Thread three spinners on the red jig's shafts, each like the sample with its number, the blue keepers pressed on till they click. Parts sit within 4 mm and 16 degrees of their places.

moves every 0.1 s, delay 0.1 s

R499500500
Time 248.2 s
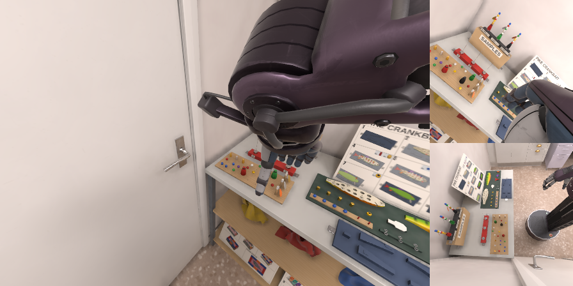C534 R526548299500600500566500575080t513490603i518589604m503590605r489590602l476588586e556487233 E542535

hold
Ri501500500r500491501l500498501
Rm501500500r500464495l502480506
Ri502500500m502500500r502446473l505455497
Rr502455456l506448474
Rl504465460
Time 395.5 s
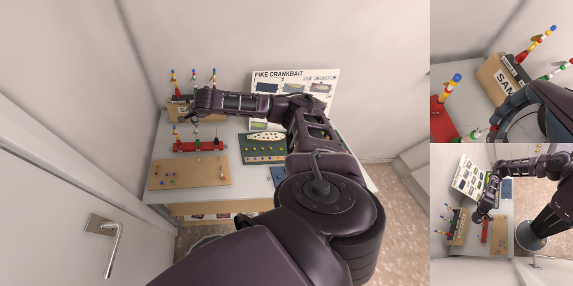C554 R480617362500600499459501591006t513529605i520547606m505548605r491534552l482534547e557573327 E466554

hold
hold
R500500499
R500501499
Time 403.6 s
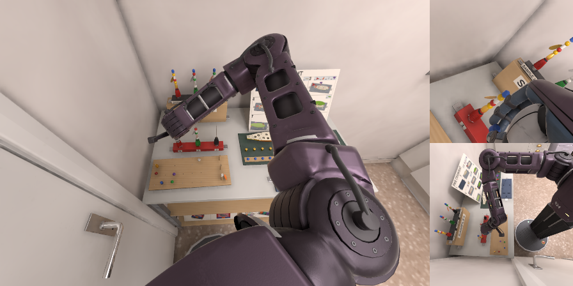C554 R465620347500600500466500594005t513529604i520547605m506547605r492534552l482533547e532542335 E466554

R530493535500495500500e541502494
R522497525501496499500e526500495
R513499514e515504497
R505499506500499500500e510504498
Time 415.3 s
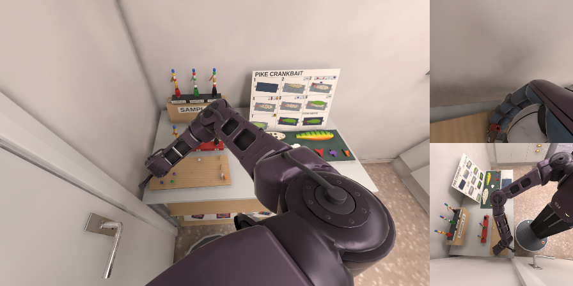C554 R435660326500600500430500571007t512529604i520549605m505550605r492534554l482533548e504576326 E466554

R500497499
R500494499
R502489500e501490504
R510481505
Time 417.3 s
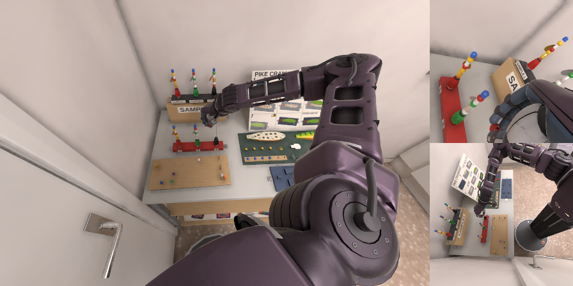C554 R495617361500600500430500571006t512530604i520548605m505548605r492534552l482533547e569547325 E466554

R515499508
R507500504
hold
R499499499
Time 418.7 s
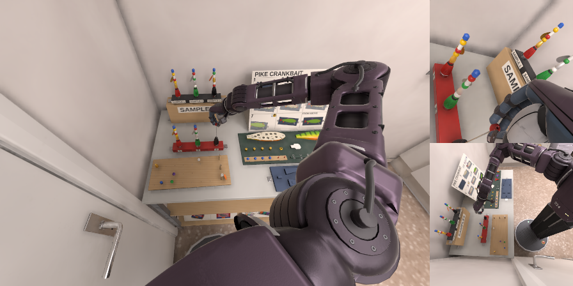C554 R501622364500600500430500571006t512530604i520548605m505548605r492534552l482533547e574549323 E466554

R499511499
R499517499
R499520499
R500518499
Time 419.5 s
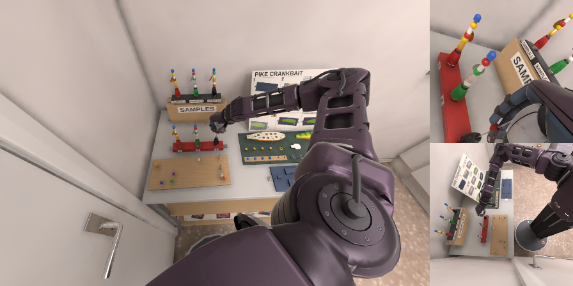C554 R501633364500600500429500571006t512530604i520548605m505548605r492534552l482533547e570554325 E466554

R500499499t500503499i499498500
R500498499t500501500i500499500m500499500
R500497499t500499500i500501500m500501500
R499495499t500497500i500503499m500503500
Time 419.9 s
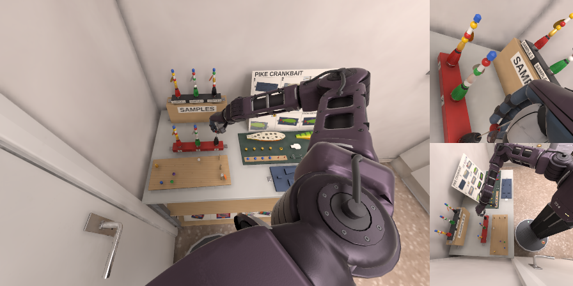C554 R501633364500600500429500571006t512529604i520549606m505548605r492534552l482533547e570554325 E466554

R499486499t500495500i500505500m500506500
R499475498t501495500i500506500m500506500r500500502l500500501
R496463495500498500500
R491458490500497500500l500500502
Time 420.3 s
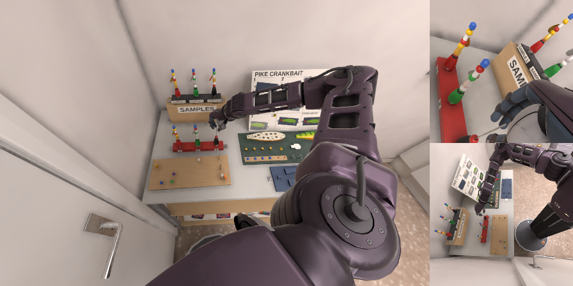C554 R501627364500600500430500571015t512525605i520553605m505553605r492534552l482533547e572552323 E466554

R479476479500496500500r500500502e495490502
R469503469500496499500
R466524468500495499500l500500501
R469536471500495500500l500500501
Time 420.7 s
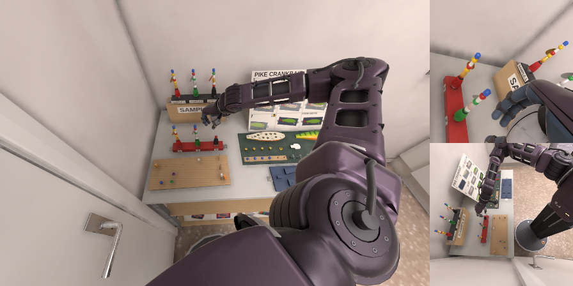C554 R493618356500600501426500567019t513523605i520555605m505555605r492534555l482533549e571548325 E466554

R477545477500495501500
R485550484500495501500
R491550489500495500500
R495546493500495500500e484525502
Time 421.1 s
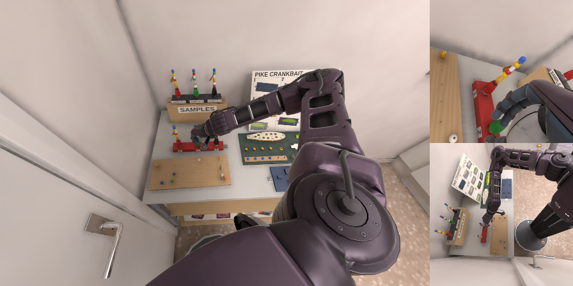C554 R483636347500600500421500561019t513523605i520555605m505555605r492534555l482533550e560558329 E466554

R498534497
R499521499
R500509499
hold
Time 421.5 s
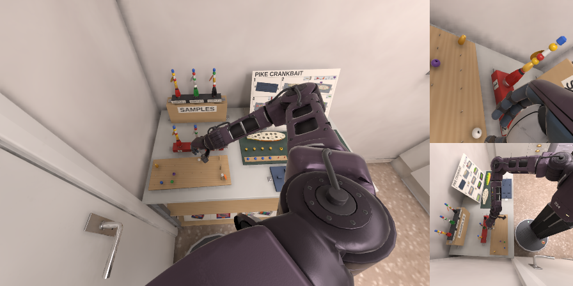C554 R482652345500600500418500558019t513523605i520555605m505555605r492534555l482533550e555567330 E466554

R500499499
hold
R499501499
R498504498
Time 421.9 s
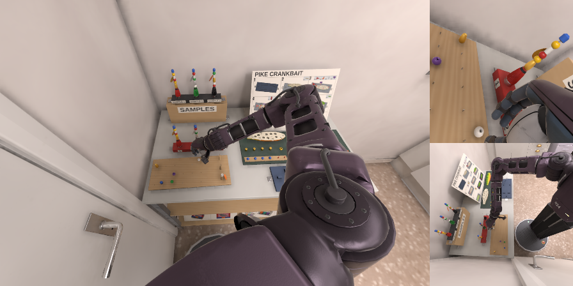C554 R482652345500600500418500558019t513523605i520555605m505555605r492534555l482533550e555568330 E466554

R497507497
R497513497
R498518497
R498515498500499500500
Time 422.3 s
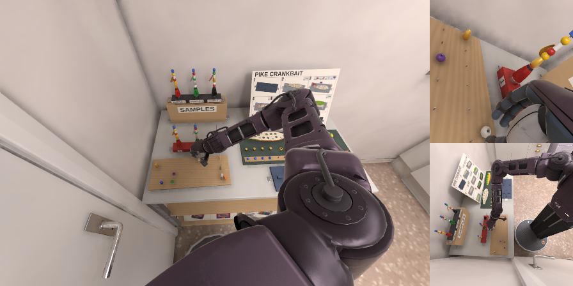C554 R481657344500600500418500558019t513523605i520555605m505555605r492534555l482533550e553570329 E466554

R499509498
hold
R500501499
hold
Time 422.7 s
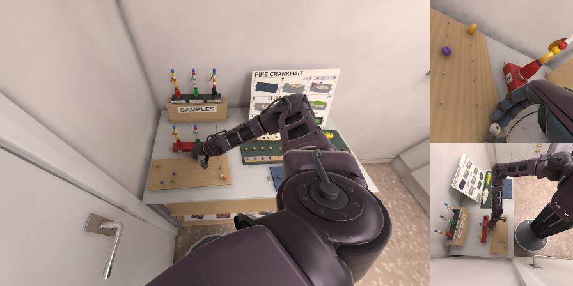C554 R481660344500600500418500557019t513523605i520555605m505555605r492534555l482533550e552573329 E466554

hold
hold
Rt500505500i500495500m501496501
hold
Rt500505500m500496500
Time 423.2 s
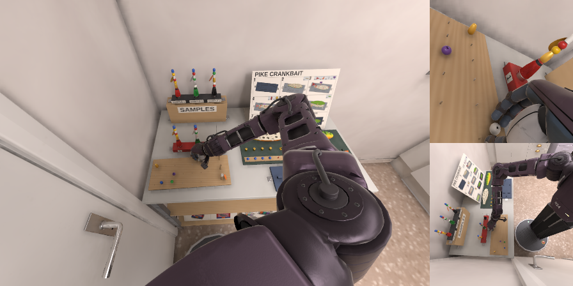C554 R481660344500600500418500557016t513525605i520553605m505554605r492534555l482533550e552574329 E466554

Rt500505500i500495500m500494500
Rt500503499i499499500m500498499
Rt500505498i499498499m500497499r500500499l500500499
Rt500506498i499497499m500497499r500500498l500500498
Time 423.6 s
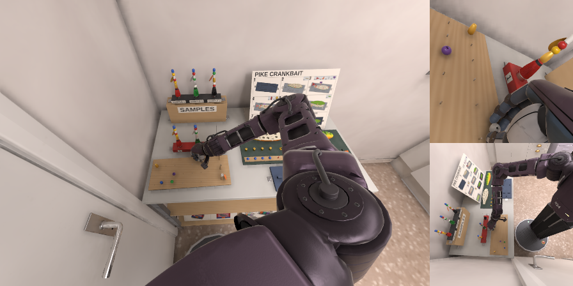C554 R481660344500600500418500557008t513529605i520550605m505549605r492534555l482533550e552574329 E466554

Rt500505499
R499499499r500500498l501500498
Rt500504499r500500498
R499497499
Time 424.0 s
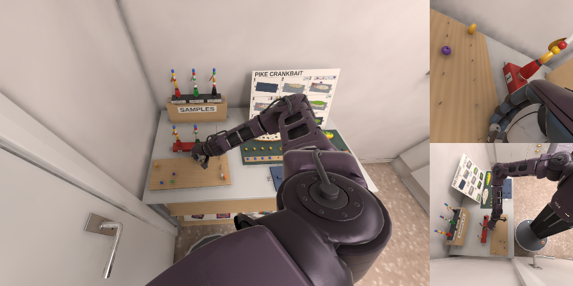C554 R481660344500600500418500557007t513529604i520549605m506548605r492534553l482533547e552574329 E466554

R500492499
R500484499
R500470499
R499458499e510471504
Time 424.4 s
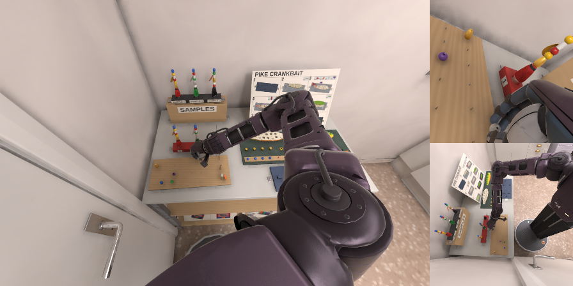C554 R481655344500600500418500557007t513529604i520549605m506548605r492534552l482533547e553571329 E466554

R499449499e512466503
R501446500e513464501
R506446505
R513449512
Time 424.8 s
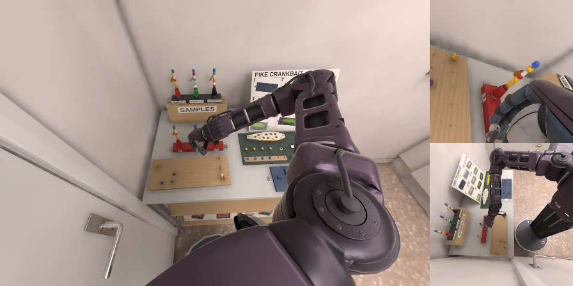C554 R482634344500600500418500557007t513529604i520549605m506548605r492534552l482533547e558558330 E466554

R523460522
R531472531e528489485
R533484534
R531492531
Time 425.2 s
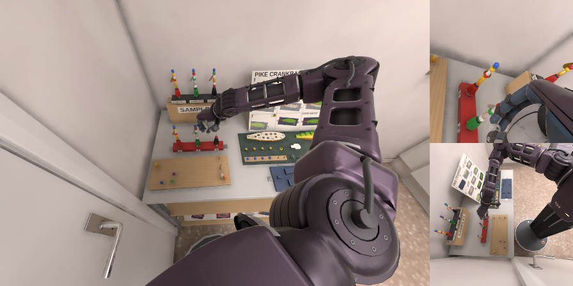C554 R493619356500600500418500557007t513529604i520549605m506548605r492534552l482533547e569548326 E466554

R522497522
R513499513
R506499506
hold
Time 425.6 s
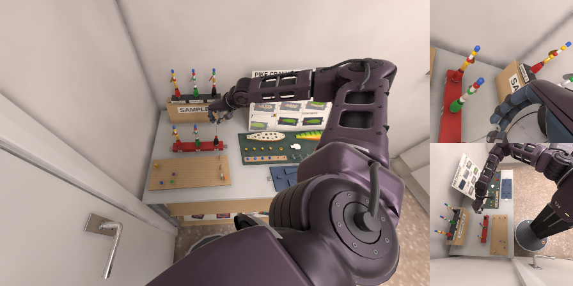C554 R501617364500600500418500557007t513529604i520549605m506548605r492534552l482533547e574548322 E466554

hold
R499501499
R499506499500501500500
R499510498
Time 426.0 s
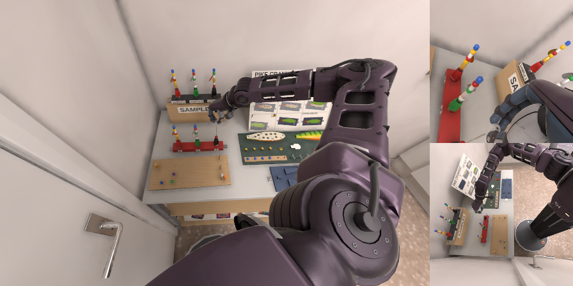C554 R501618365500600500418500557007t513529604i520549605m506548605r492534552l482533547e575548322 E466554

R499509499
R499507499
R499506499
R499506499
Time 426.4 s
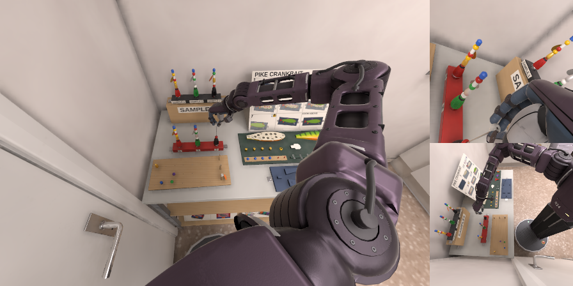C554 R501622365500600500418500558007t513529604i520549605m506548605r492534552l482533547e574549323 E466554

R499508498
R499511498
R499516499
R499520499
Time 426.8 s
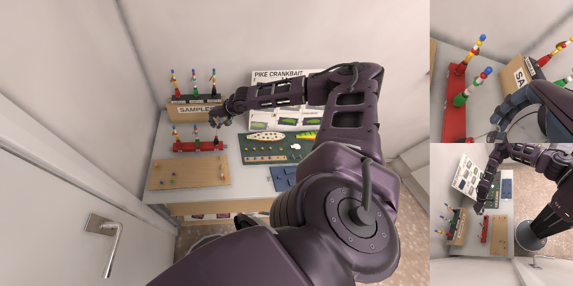C554 R501626364500600500418500558007t513529604i520549605m506548605r492534552l482533547e572550324 E466554

R500518499
R500514499
R499507499
hold
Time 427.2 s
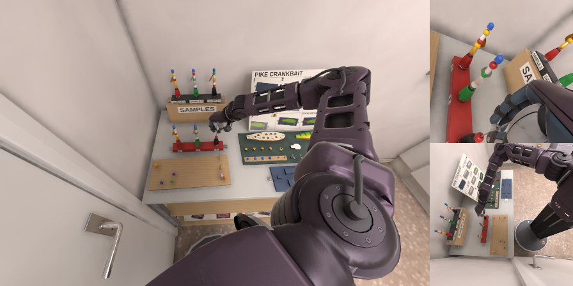C554 R501633364500600500418500558007t513529604i520549605m506548605r492534552l482533547e570553325 E466554

hold
Rt500503499i500499500
R499498499t500501500m500499500
Rt500499500i500501500m500501500
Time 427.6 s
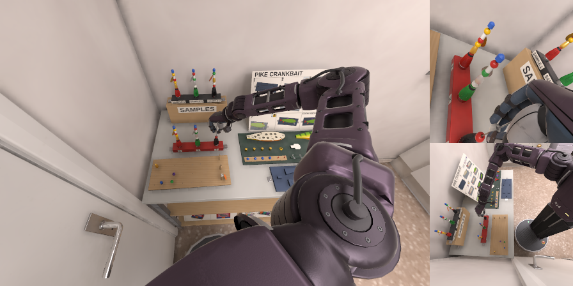C554 R501633365500600500418500558007t513529604i520549605m506548605r492534552l482533547e570553325 E466554

R499497499t500497500i500503500m500504500
R500492499t500495500i500506500m500506500
R500485498t500495500m500507500r500500502l500500501
R498473498t500497500i500504500m500504500
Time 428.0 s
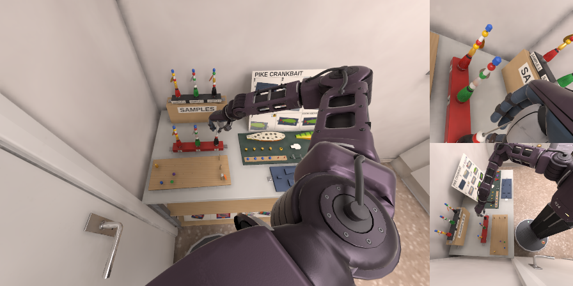C554 R501631365500600500419500558015t513525605i520552605m506552605r492534552l482533547e571553325 E466554

R494462496500501500500
R479464490500503500500r500500502l500500501
R463474483500505499500l500500501
R451488480500506499500l500500501
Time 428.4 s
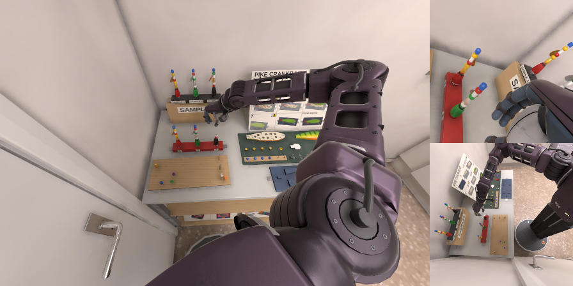C554 R495617362500600500420500560019t513523605i520555605m506555605r492534554l482533548e572549324 E466554

R447501478500506500500l500500502
R448512478500506500500
R450517478500507500500e451510517
R452520478500507501500
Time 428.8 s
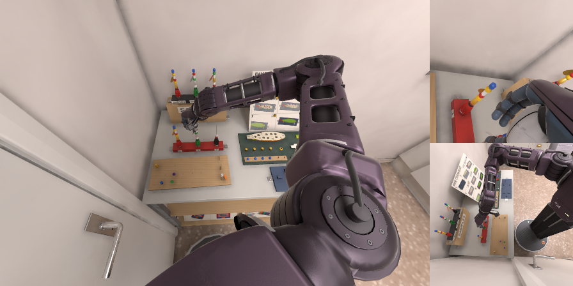C554 R474618353501600500426501568020t513523605i520555605m506555605r492534555l482533550e557550331 E466554

R452522478500506501500
R453525478500506500500
R454527479501507500500e447524499
R457530480501507500500e449526494
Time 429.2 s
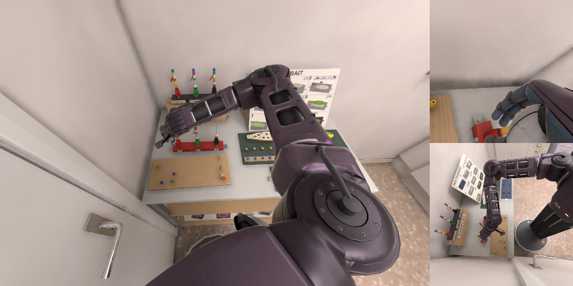C554 R453629344501600499433501575020t513523605i520555605m506555605r492534555l482533550e534558335 E466554

R459534481500506501500e454526490
R467537485500506501500
R476537489501505500500
R486530493501504500500
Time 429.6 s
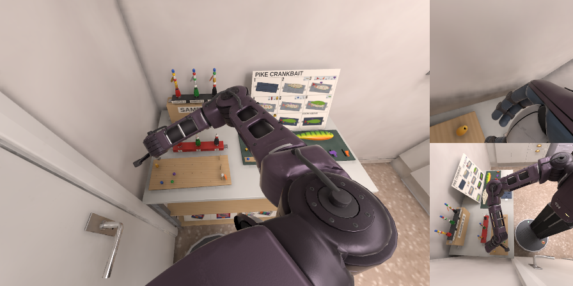C554 R438644337500600499441501581020t513523605i520555605m506555605r492534555l482533550e514570331 E466554

R495519497
R500509499
R501503499
hold
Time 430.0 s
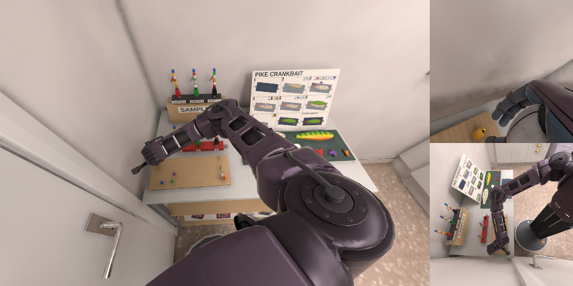C554 R435651336500600500443500582020t513523605i520555605m506555605r492534555l482533550e509577327 E466554

hold
R499503498
R498508497
R497514497
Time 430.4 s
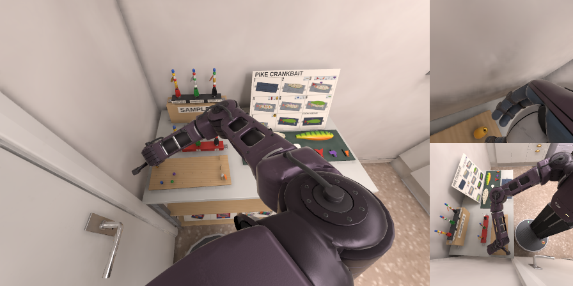C554 R435653335500600500443500582020t513523605i520555605m506555605r492534555l482533550e508577327 E466554

R497517497
R498514498e495507495
R499509498e496503497
hold
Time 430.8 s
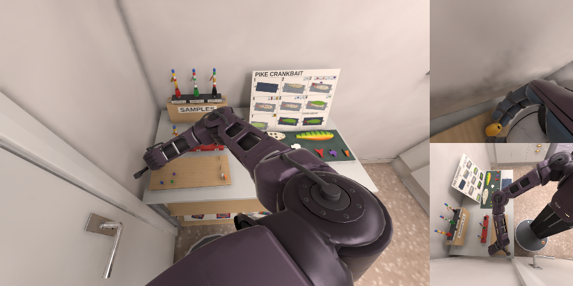C554 R434659335500600500443500582020t513523605i520555605m506555605r492534555l482533550e506581324 E466554

R500501499
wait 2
Rt500505500i500495500m500494500
hold
Rt500505500i500494500m500494500
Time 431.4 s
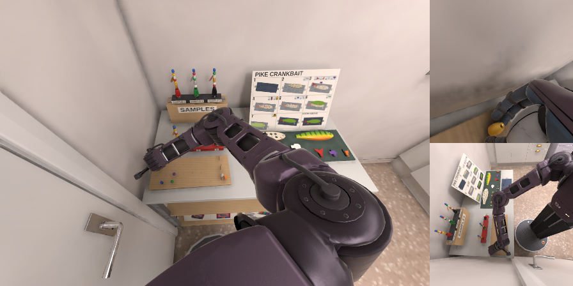C554 R434660335500600500443500582018t513524605i520555605m506554606r492534555l482533550e506581324 E466554

Rt500505500i500495500m500496500
Rt500502499i500499499m500498499
Rt500504499i499499499m500498499r500500499l500500499
Rr500500498l500500498
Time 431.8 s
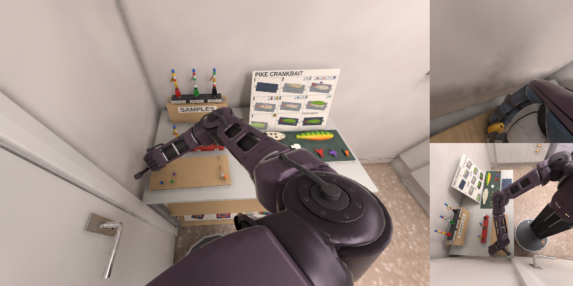C554 R434660335500600500443500582008t513528605i520549606m506549606r492534555l482533550e506581324 E466554

R500499499t500505499i500497500m500497499
R500497499i500497500r500500498l500500498
R500493499
R500487499r499501498l500500498
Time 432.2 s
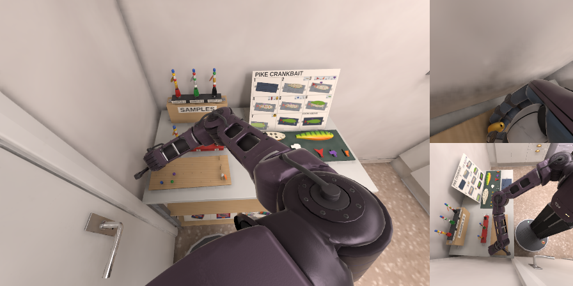C554 R434659335500600500443500582007t513529604i520549605m506549605r492534553l482533548e506581324 E466554

R501475499
R503462500
R508453502e516468516
R515449505e520466516
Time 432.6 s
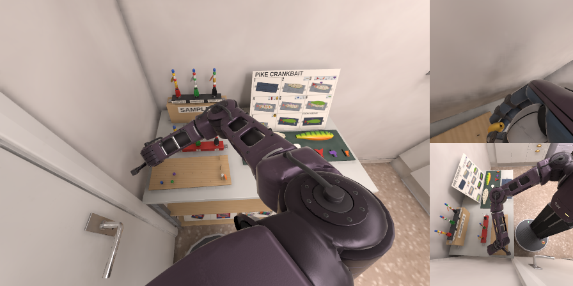C554 R435649335500600500443500582007t513529605i520548606m506548605r491535551l482533546e509576328 E466554

R523450509e529466515
R531455512e537468513
R539463515
R544472517
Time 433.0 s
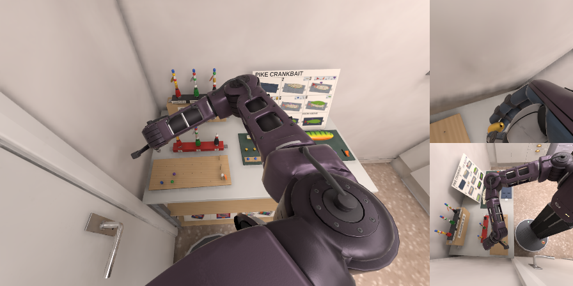C554 R444628340500600500443499582007t513529605i520548606m506548605r491535551l482533546e521561334 E466554

R548479520
R549485520e553486496
R550490520e552487492
R551493521e551490488
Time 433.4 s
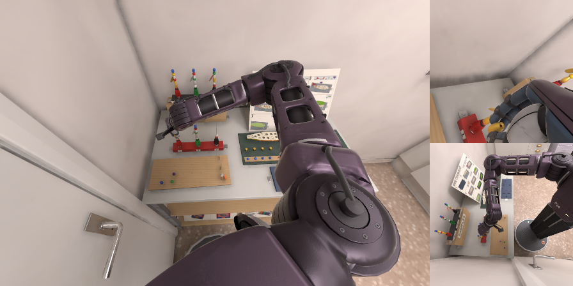C554 R464619348500600500443500582007t513529605i520548606m506548605r491535551l482533546e543554335 E466554

R551495521
R551496521
R549498519
R543499517
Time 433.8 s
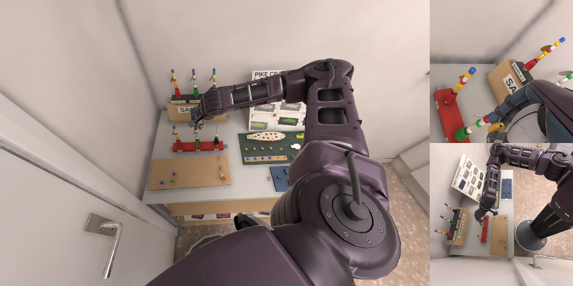C554 R487616358500600500443500582007t513529605i520548606m506548605r491535551l482533546e564551328 E466554

R531500513
R519500508
R508500503
hold
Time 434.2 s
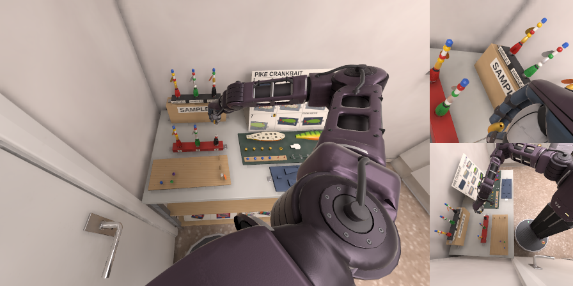C554 R501616364500600500443500582007t513529605i520548606m506548605r491535551l482533546e574551322 E466554

R499499499
hold
R499500499
R499505499
R499509499
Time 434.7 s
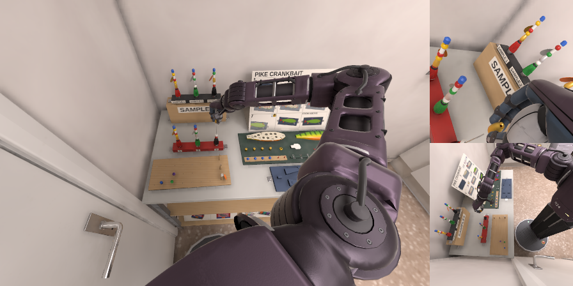C554 R501616364500600500443500582007t513529605i520548606m506548605r491535551l482533546e575551322 E466554

R499509499
R499507500
R499505499
R499506499
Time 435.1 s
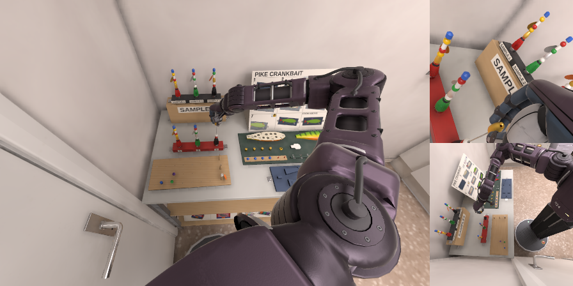C554 R501620365500600500443500582007t513529605i520548606m506548605r491535551l482533546e574552323 E466554

R500509499
R500512499
R499518499e495504503
R499521499e493504504
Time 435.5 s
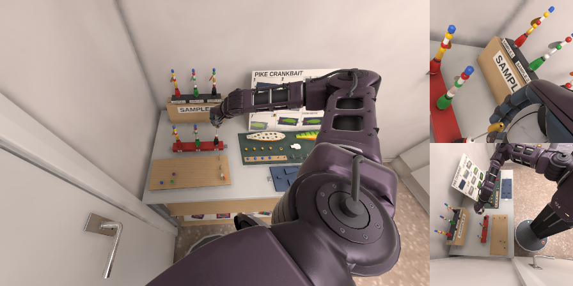C554 R501624365500600500443500582007t513529605i520548606m506548605r491535551l482533546e573554323 E466554

R499519499t502505499
R499514499
R499507499
hold
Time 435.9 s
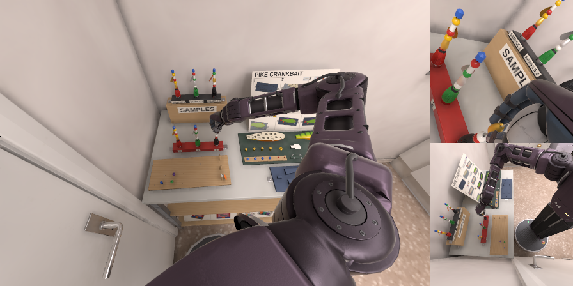C554 R501633365500600500443500582007t513529605i520548605m506548605r491535551l482533546e570556325 E466554

R499500499
hold
Rt500504499m499498500
R499498499t500501500i500499500m500499500
Rt500499500i500501500m500501500
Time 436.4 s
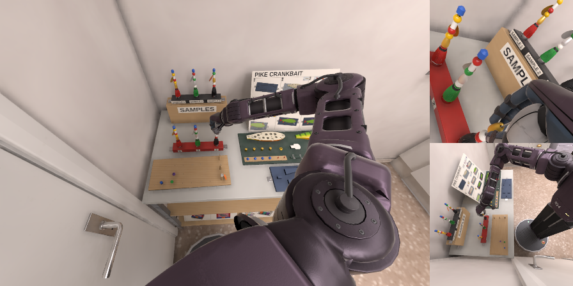C554 R501633365500600500443500582007t513529605i520548606m505548606r491535551l482533546e570557325 E466554

R500497499t500497500i500503500m501504500
R500496499t500495500i500506500m500506500
R499490499t500495500i500506500m500507500r500500502l500500501
R499481499t500497500m500504500r500499502l501499502
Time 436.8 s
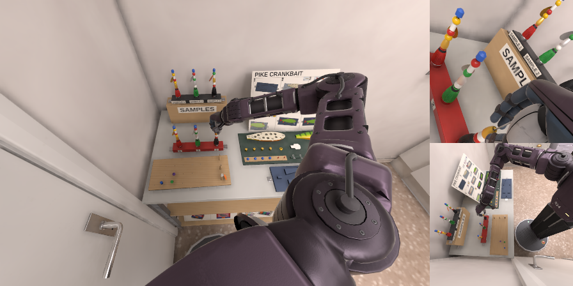C554 R501632365500600500443500582015t513525605i520552606m506552606r491535551l482533546e570556324 E466554

R500469497500501500500r500499503
R501461492l501500502
R504467476500502500500m499500500r500500502
R506481460500504500500
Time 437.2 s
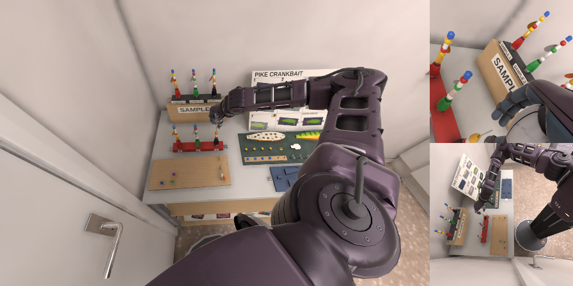C554 R502618362500600500444500583020t513523605i520555606m506555606r491534554l482532549e574552322 E466554

R507498451500505500500l500500501
R507512449500504500500
R507521451499504500500
R507525453499504500500
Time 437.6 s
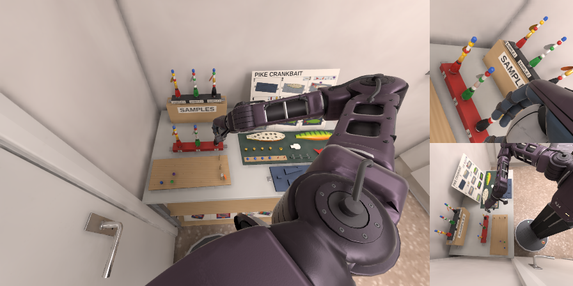C554 R505619342500600501449499586020t513523605i520555606m505555606r491534555l482533550e581553317 E466554

R507530456499504500500e497510502
R506534460500504500500
R504537470500504499500
R502537480499504499500
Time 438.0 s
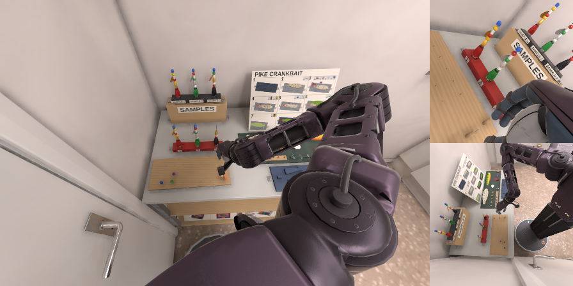C554 R508632324499600501455499589020t513523605i520555606m505555606r491534555l482533550e580558318 E466554

R500529489
R500518495500501500500
R500508498
R499502499
